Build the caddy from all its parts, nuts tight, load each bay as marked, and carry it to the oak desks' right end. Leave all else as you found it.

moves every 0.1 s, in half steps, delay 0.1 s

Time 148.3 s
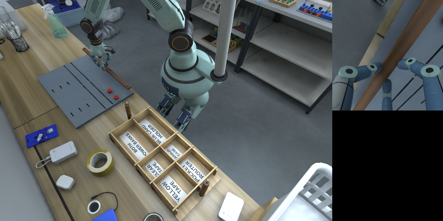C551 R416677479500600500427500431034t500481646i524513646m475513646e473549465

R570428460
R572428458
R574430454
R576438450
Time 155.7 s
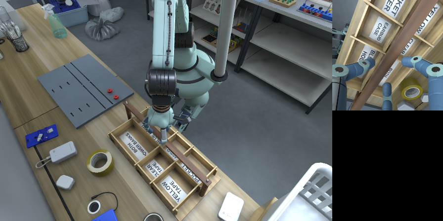C551 R498656354495600496427493432067t500459646i536520646m464520646e506546430

R505486596502496498500
R493492606502496498500
R481494608502494498500
R467498606
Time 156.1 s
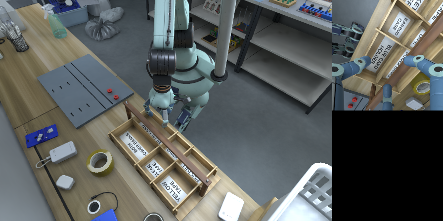C551 R497653373496600496429494430066t500459646i536520646m464520646e507539448

R459500602502496500500
R455500600504494500500
R453500602
R449500598504496500500
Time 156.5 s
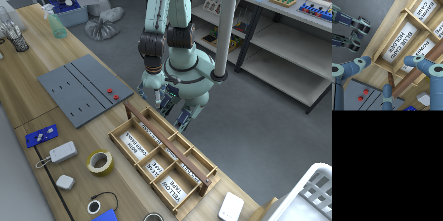C551 R487653398497600497432496427066t500459646i536520646m464520646e511535464

R443500592502496500500
R424502574502496500500
R408506557502496500500
R404522545504496500500
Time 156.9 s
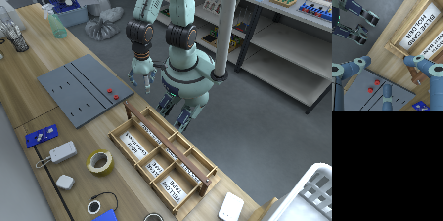C551 R472654415498600497434496425066t500459646i536520646m464520646e516535468

R406542541504494500500
R414562536504494500500
R420576534502494500500
R426580534502494502500
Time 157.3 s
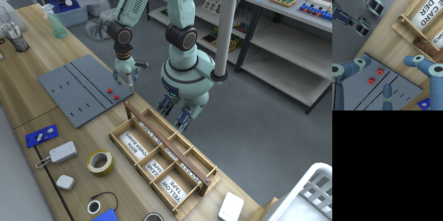C551 R454666423500600498437499422066t500459646i536520646m464520646e503538456

R428578534502494502500
R436572532
R444564528502496500500
R454550520
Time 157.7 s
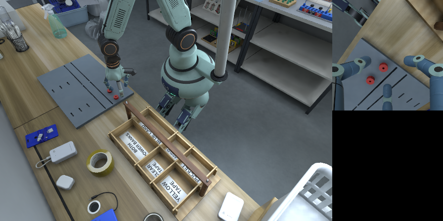C551 R441680429500600499440499420066t500459646i536520646m464520646e485546449

R468534514502498502500
R484518508
R494506502
hold
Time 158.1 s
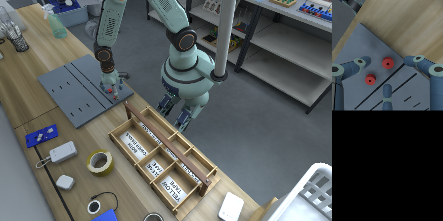C551 R436686432500600500441500419066t500459646i536520646m464520646e479549447

R500500500
R500502500t500505500i495498500m505498500
R500510500t500511500i490495500m510495500
R500518500t500511500i490494500m510495500
R500524500500498500500t500504499i495497499m505497499
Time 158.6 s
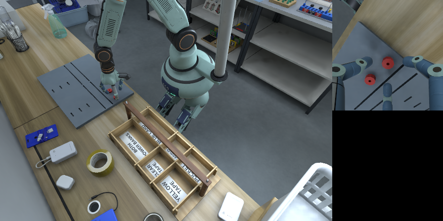C551 R436687432500600500441500419053t500466646i530517646m470517646e478550447

R500526500t500514496i482489493m518489493
R500524498t500505499i493496498m507496498
R500522498t500516495i481489492m519489492
Rt500495503i508505504m492505504
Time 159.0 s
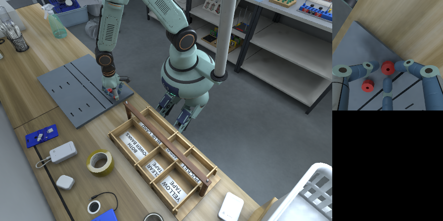C551 R436693432500600500442500419026t500476644i517510643m483510643e474553445

R500504500t500493503
Rt500491503i512507505m488507505
Rt500496501i505503502m494503502
Rt500506500i495497500m505497500
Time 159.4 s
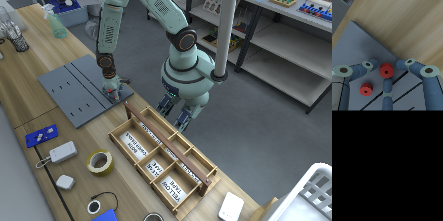C551 R436694432500600500442500419042t500471647i525515647m475515647e473553445

Rt500512500i489493500m511494500
Rt500510500i492495500m509495500
Rt500504499i494497498m506497498
Rt500501499i498499499m504498499
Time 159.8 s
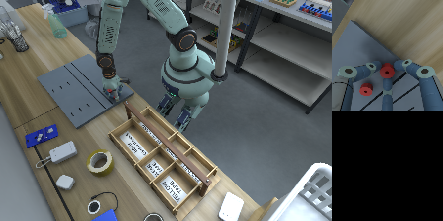C551 R436694432500600500442500419024t500480647i518510647m482510647e473553445

Rt500505498i493496497m506496497
Rt500509497i489494495m510494495
Rt500512496i485492493m514492493
Rt500511495
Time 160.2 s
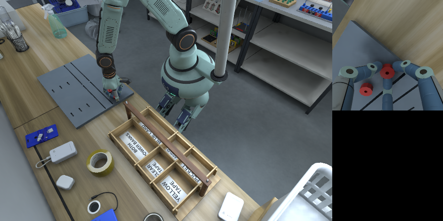C551 R436694432500600500442500419021t500481646i516509646m484509646e473553445

Ri487492493
hold
hold
R500482500
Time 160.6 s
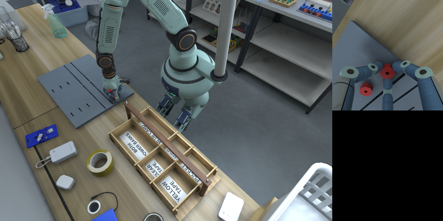C551 R436694432500600500442500419020t500482646i516509646m484510646e473553445

R504462498500496498500
R514448496500484500500
R524442490500472500500
R538436484500456500500
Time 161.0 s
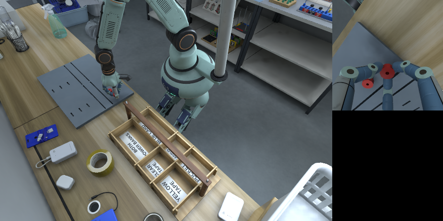C551 R437685431499600500448500414020t500482646i516509646m484510646e482547448

R550432478500444500500
R556430474500436500500
R558428474500432498500
R560430472500430498500
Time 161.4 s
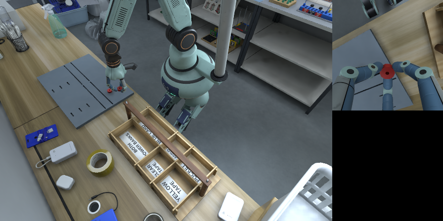C551 R448670426499600500489500401020t500482646i516509646m484510646e499539454

R564436468500430498500
R568444462500432498500
R574452456502432498500
R580464448500432498500i488491493m513491493
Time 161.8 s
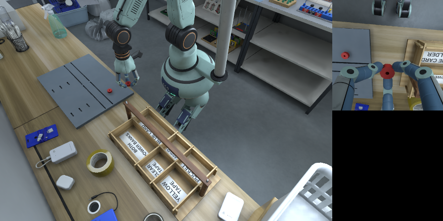C551 R462657419499600500539500408020t500482646i516509646m484510646e512535463

R584476440500432498500
R586488434500436498500
R588496427500438498500
R584500424500442498500
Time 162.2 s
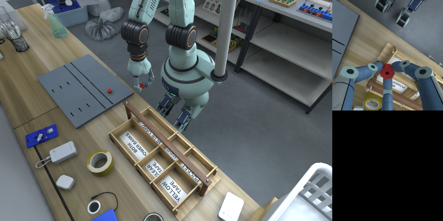C551 R481652406499600501578501438020t500482646i516509646m484509646e512535466

R582500418498442498500
R576502414498442498500
R571502410500442498500
R565502408500444496500
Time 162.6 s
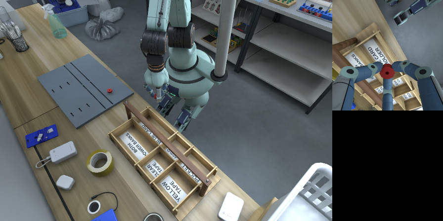C551 R500652386499600501598501482020t500482646i516508646m484509646e508537455

R563502404498444496500
R561502402498444498500
R561502402498446500500
R559504402500446498500t500511495m512491493
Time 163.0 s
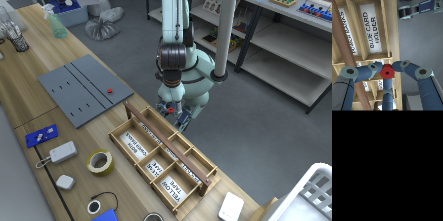C551 R511652368499600501598501519020t500482646i516508646m484509646e510541439

R559504402500446498500
R559502402498444498500
R557502400498444498500
R551504400498444500500
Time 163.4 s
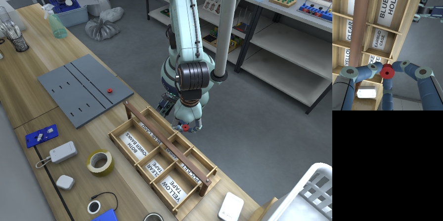C551 R524652347500600501582500557020t500482646i516508646m484509646e514550421

R545506398498440500500
R539506394498436498500
R531508394498436498500
R521508402498442500500
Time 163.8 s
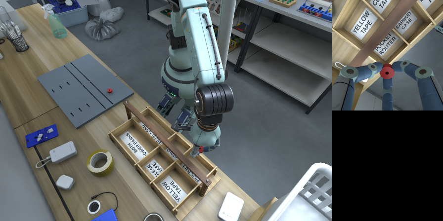C551 R534653325500600501548499587020t500482646i516508646m484509646e521563404

R514508414498448500500
R506508434498460500500
R502506452498470500500
R500502476498484500500
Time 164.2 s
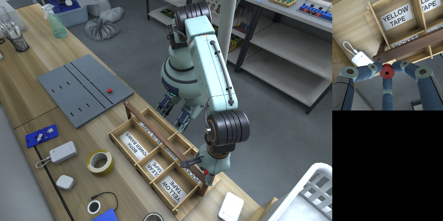C551 R537655308500600500513500599020t500482646i516508646m484509646e524578393

R500502492
hold
hold
hold
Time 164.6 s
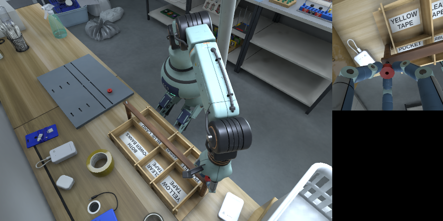C551 R537655307500600500511500599020t500482646i516508646m484509646e525579392

R500504500500500498500
R498506500
R498508500
R500508500
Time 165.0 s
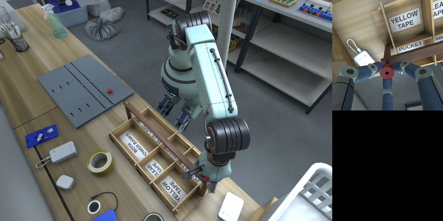C551 R537656307500600500510500599020t500482646i516508646m484509646e524579392

R500506500
R500506500
R500506500
R500508500
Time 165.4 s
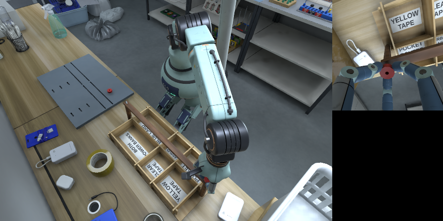C551 R537657307500600500511500599020t500482646i516508646m484509646e524579392

R500510500i488492494m511491494
R500508500
R500504500
hold
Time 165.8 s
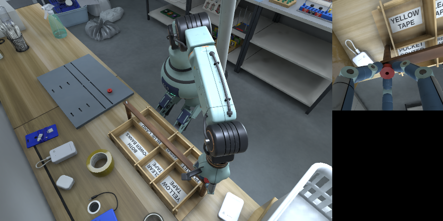C551 R537659307500600500511500599020t500482646i516509646m484509646e524579392

hold
R500502498502546500500t500513493i486490492m514490492
R500502500502592500500t500514493
R500502500500610500500m514489492
R500502500500612500500t500513494
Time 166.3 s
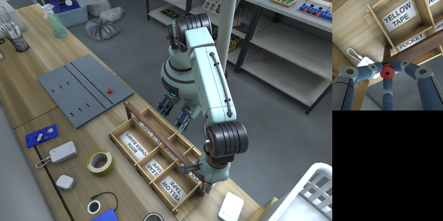C551 R537659307501600500560500580020t500482646i516508646m484509646e524580391

R498502500500612500500
R498502500502612500500
R498500500502612500500
R498502500500612500500
